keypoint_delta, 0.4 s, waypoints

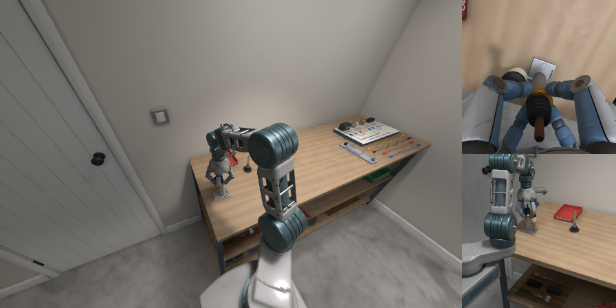R -56 603 529, 0 100 0, -4 0 -100, 34, tips 0 -26 156, 27 0 157, 0 27 157, -27 0 157. Base. Camera 1572, 0 62 78, 100 0 0

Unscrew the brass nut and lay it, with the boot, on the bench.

R501498500496500509504500491t500495500i505500500m500505500r495500500 B500500500
